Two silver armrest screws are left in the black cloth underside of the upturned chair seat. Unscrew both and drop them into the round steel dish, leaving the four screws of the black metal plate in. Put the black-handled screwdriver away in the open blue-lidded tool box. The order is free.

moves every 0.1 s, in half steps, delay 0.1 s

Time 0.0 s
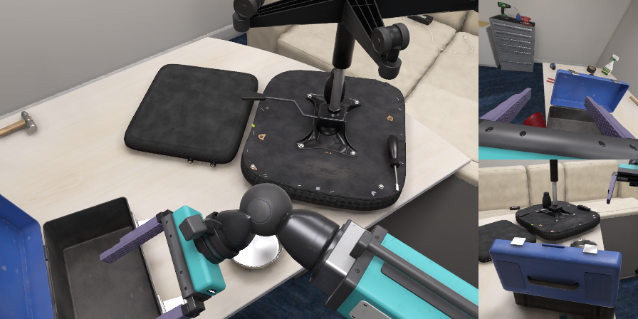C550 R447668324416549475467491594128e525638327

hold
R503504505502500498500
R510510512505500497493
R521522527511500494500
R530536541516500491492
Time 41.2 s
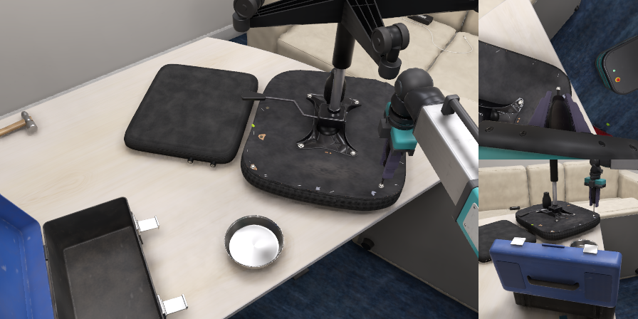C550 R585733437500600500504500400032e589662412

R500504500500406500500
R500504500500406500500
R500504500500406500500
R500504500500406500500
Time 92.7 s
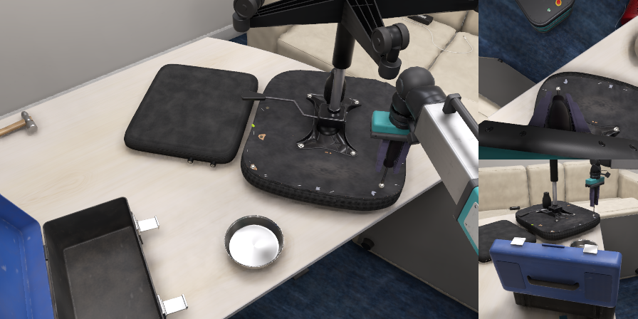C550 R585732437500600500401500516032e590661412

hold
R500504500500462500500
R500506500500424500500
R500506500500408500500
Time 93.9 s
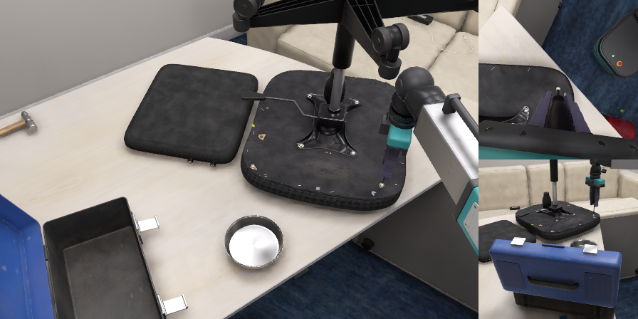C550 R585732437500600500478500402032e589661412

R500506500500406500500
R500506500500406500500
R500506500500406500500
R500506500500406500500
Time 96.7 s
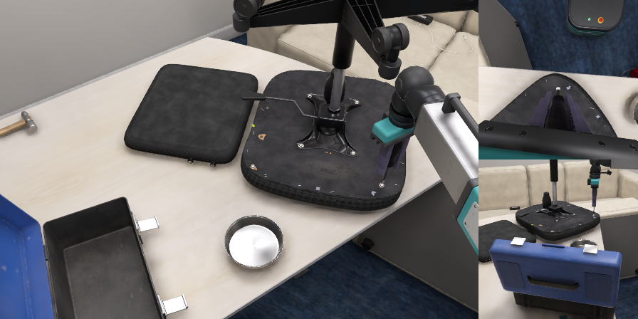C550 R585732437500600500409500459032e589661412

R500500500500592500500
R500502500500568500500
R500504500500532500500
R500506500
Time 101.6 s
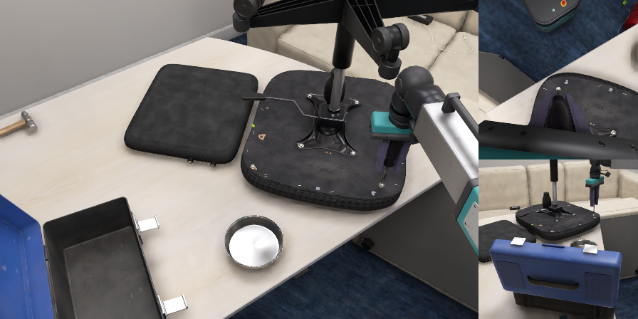C550 R586732437500600500401500517032e589661412

hold
R500506500500500500500
hold
hold
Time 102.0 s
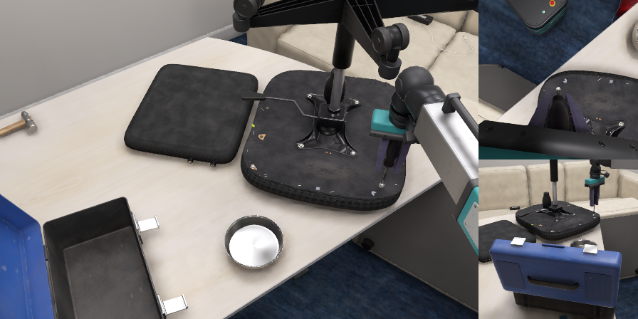C550 R586732437500600500403500526032e589661412

R500506500500462500500
R500506500500424500500
R498506500500408500500
R498506500500406500500
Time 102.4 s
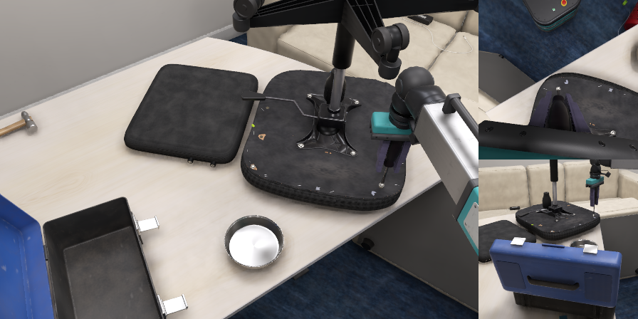C550 R586732437500600500400500501032e589661412

R498506500500406500500
R500506500498406500500
R500506500498404500500
R500506500500404500500
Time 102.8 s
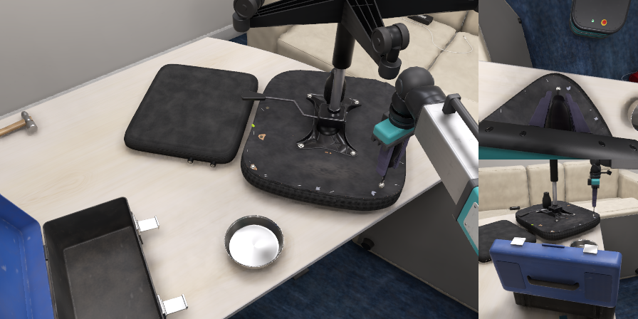C550 R585732437500600501416500446032e589661412

R500506498500406500500
R500506500500406500500
R500506500500406500500
R500506500500406500500
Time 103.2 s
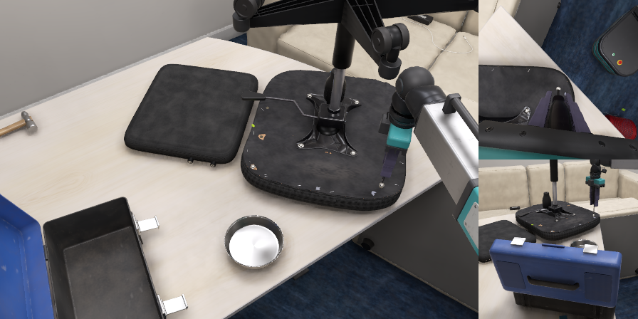C550 R585732437500600500476500403032e590661412

R500506500500404498500
R500506500500404498500
R500506500500406500500
R500506500500406500500
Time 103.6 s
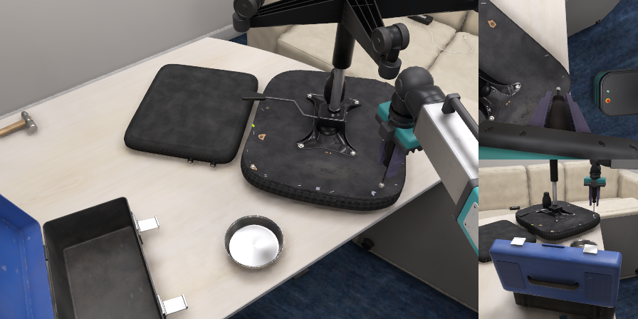C550 R585732437500600500542500409032e589661412

R500506500500406500500
R500506500500406500500
R502506500500404500500
R502504500500416500500
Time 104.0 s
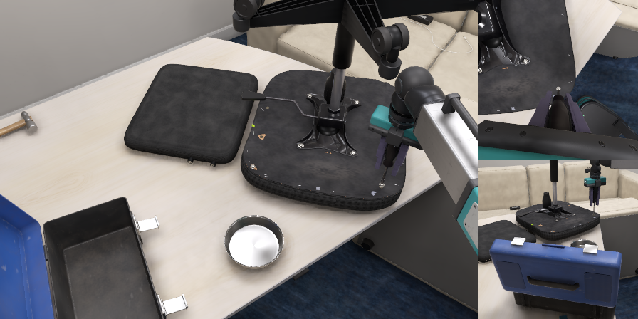C550 R585732436500600500589500455032e589661412

R500500500500450500500
R500496500500492500500
R500496500500540500500
R500498500500574500500
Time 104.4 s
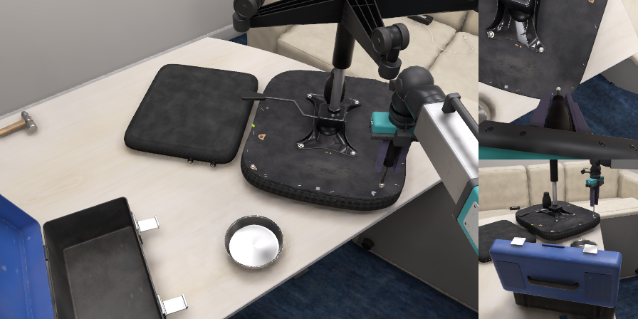C550 R585731436500600500599500489032e589660412

R500500500500588500500
R500500502500590500500
R500500500500592500500
R500500500500592498500
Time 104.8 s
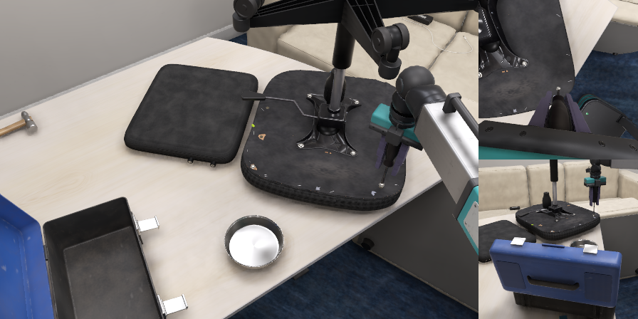C550 R585731436500600500582500442032e590660412

R500500500500590498500
R500500502500590500500
R500500500500592500500
R500500500500592500500
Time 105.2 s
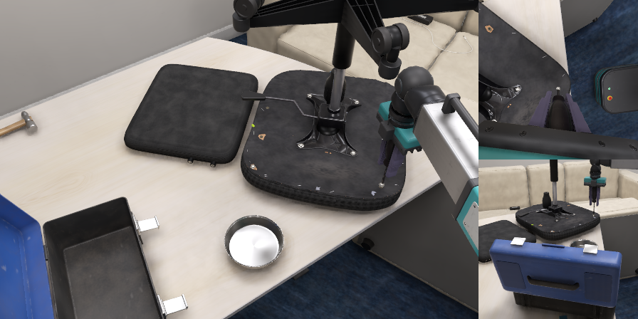C550 R585731437500600500521500402032e589660412

R500498500500590500500
R500498500500590502500
R500500500500592502500
R500500500500592500500
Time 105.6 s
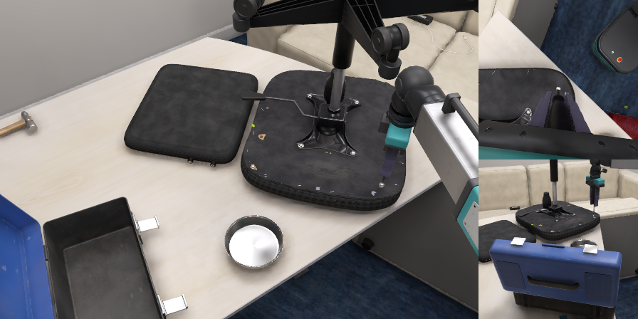C550 R585731437500600500463500407032e589660412

R500500500498592500500
R500500500498590500500
R502500500500590500500
R502500500500592500500
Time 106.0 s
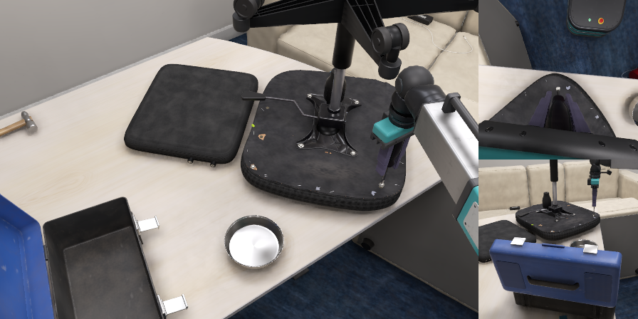C550 R585731437500600500410500457032e589661412

R500500500500586500500
R500502500500554500500
R500506500500520500500
hold
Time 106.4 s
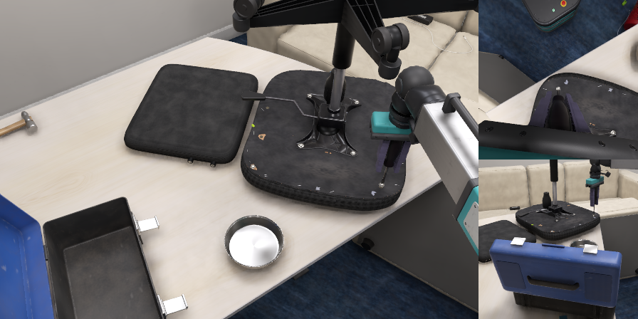C550 R586732437500600500401500512032e589661412

hold
hold
R500506500500462500500
R500506500500426500500
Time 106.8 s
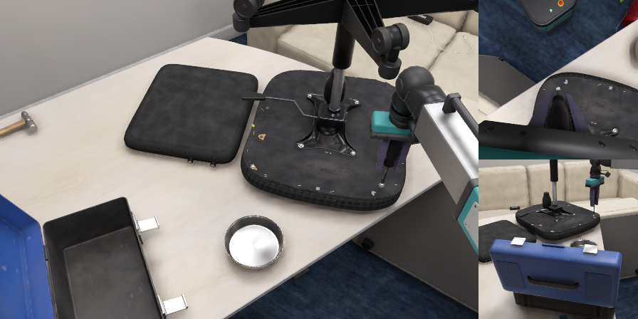C550 R586732437500600500401500513032e590661412

R500506502500408500500
R500506502500406500500
R498506500500406500500
R498506500500408500500
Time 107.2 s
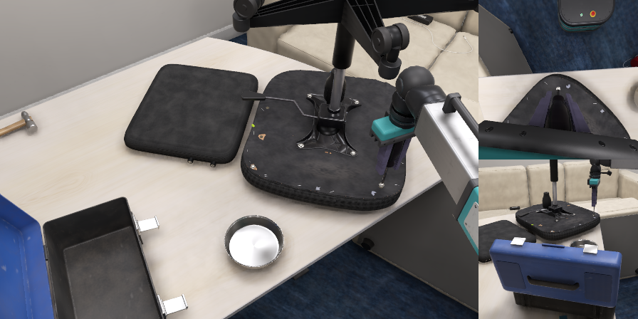C550 R586732437500600500410500457032e590661412

R498506500500406500500
R500506500500406500500
R500506500500406500500
R500506500500406500500
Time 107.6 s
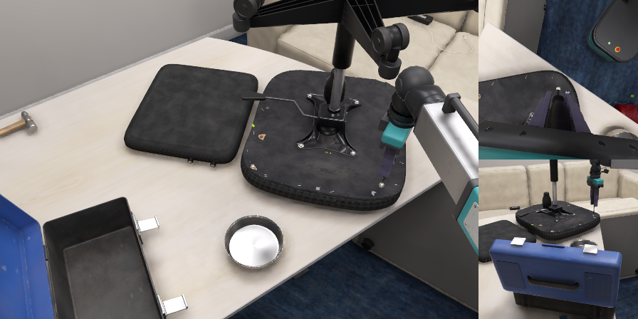C550 R585732437500600500456500410032e589661412

R498506500500406500500
R498506500500406500500
R498506500500406500500
R500506500500406500500
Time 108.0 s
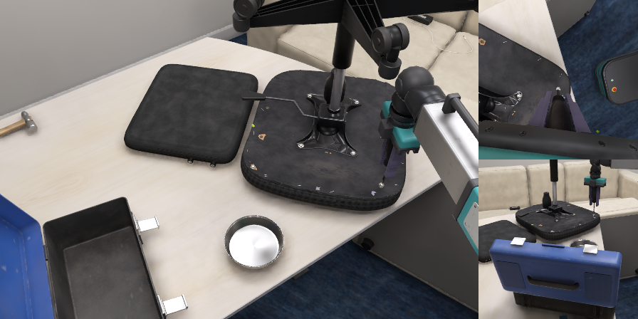C550 R585732437500600500521500402032e589661412

R500506500500406500500
R500506500500406500500
R500506500500406500500
R500506500500406500500
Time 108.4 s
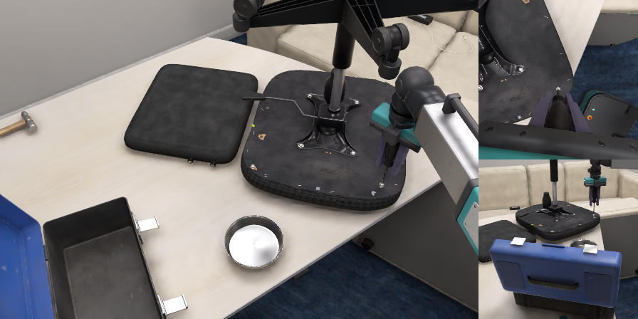C550 R585732437500600500577500436032e589661412

R500504498500410500500
R498502498498436500500
R500496498498474500500
R500496500498522500500
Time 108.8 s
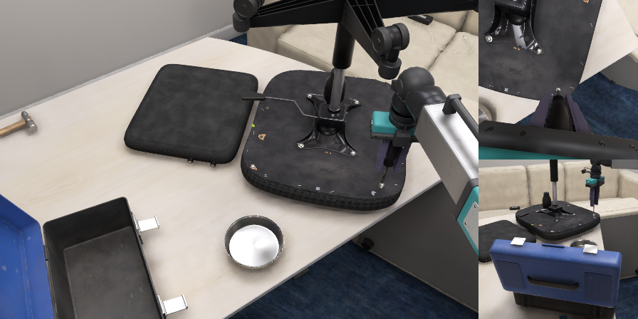C550 R585731436500600501599500489032e589661412

R500498500500564500500
R498500500500586500500
R500500500500592500500
R500498502500592500500
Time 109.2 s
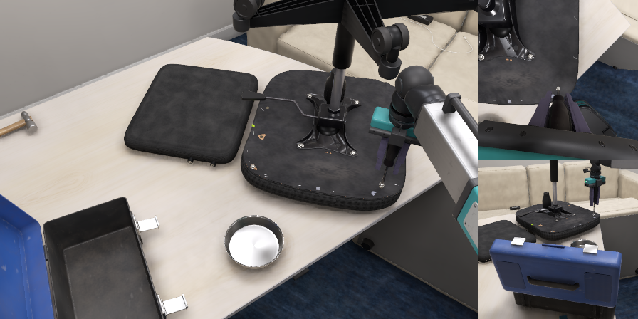C550 R585731436500600500589500455032e589660412

R500498502500592500500
R500500500500592500500
R500500500500592500500
R500500500500592500500
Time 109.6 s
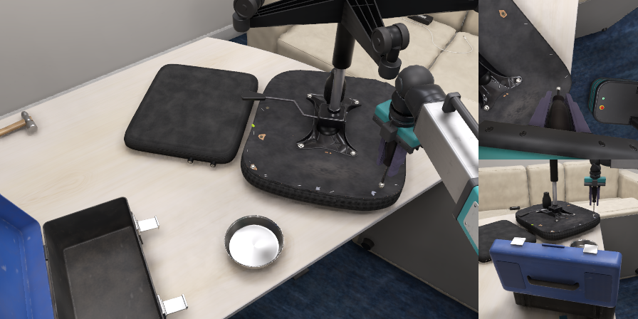C550 R585731437500600500541500409032e589660412

R500500500500590500500
R500500500500590500500
R500500500500592500500
R500500500500592500500
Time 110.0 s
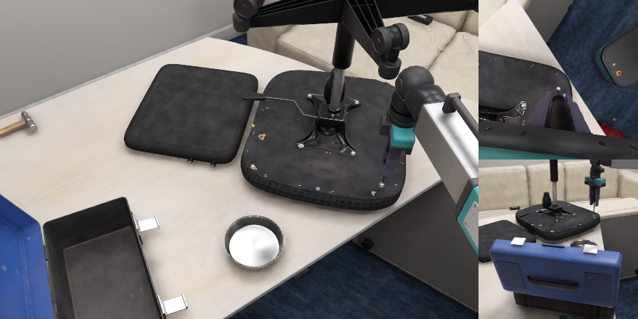C550 R585731437500600500476500403032e589660412

R500500500500592500500
R500500500500592500500
R502498500500592500500
R502498500500592502500
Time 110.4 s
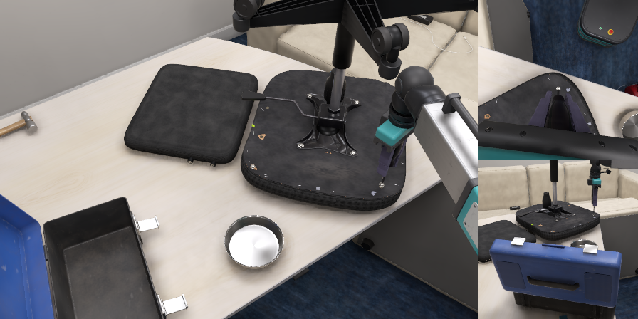C550 R585731437500600500421500439032e589660412

R500500500500592502500
R500500500500592500500
R500502500498568500500
R500504500500532500500
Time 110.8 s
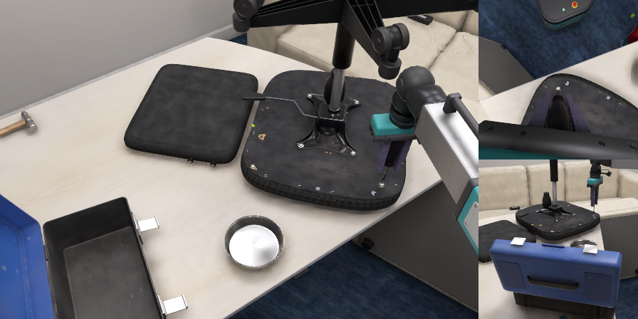C550 R586731437500600500400500501032e589660412

R500506500500508500500
hold
hold
R500506500500462500500
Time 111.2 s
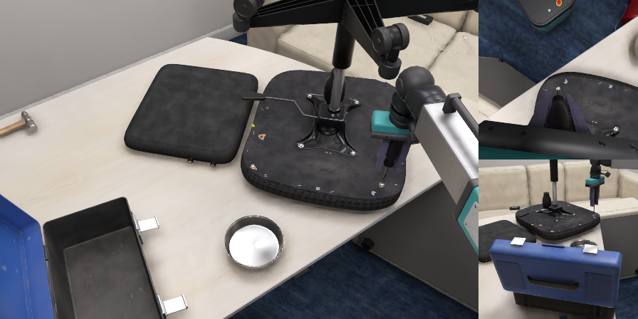C550 R585731437500600500401500516032e589661412

R500506502500424500500
R500506502500408500500
R500506502500406500500
R500506500500406500500
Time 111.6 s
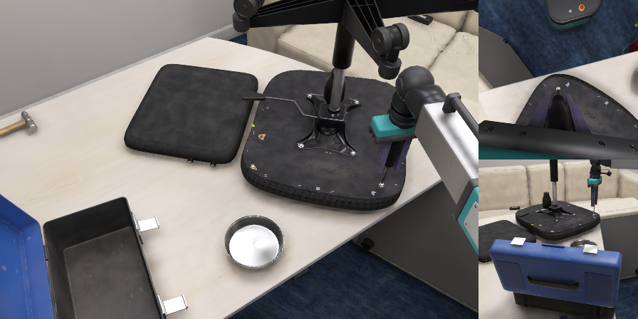C550 R585731437500600500403500474032e589661412

R500506500500406500500
R500506500500406500500
R498506500500404500500
R498506500500404500500
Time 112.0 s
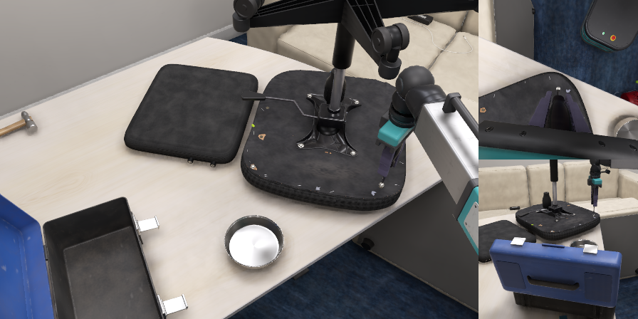C550 R585731437500600500440500420032e590661412

R500506500500406500500
R500506500500406500500
R500506500500406500500
R500506500500406500500
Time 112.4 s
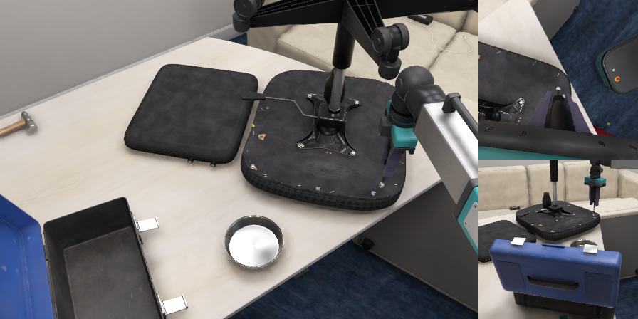C550 R585731437500600500503500400032e589661412

R500506500500404500500
R500506500500404500500
R500506500500406500500
R500506500500406500500
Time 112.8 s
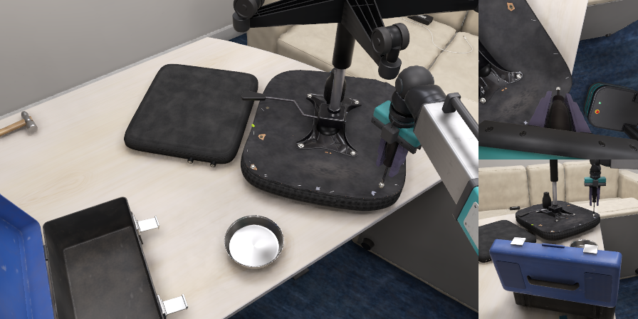C550 R585731437500600500565500424032e589661412

R500506500500406500500
R500506500500408500500
R500502500500436500500
R500498500
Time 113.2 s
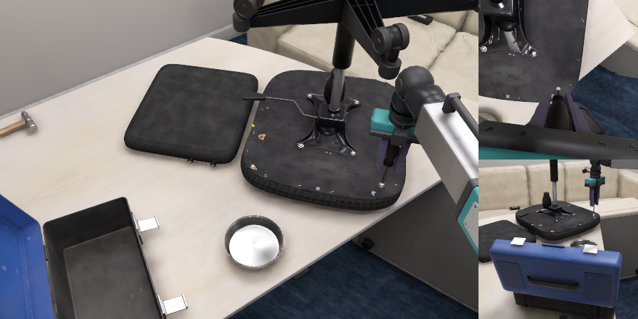C550 R585731436500600500598500480032e589661412

R500496500500522500500
R500496500500562500500
R500498500500584500500
R500500500500590500500
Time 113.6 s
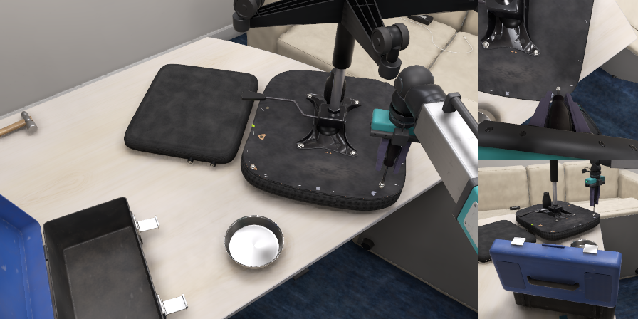C550 R585731436500600500595500470032e589660412

R500500502500592500500
R500500502500592500500
R500500500500590500500
R500500500500590500500
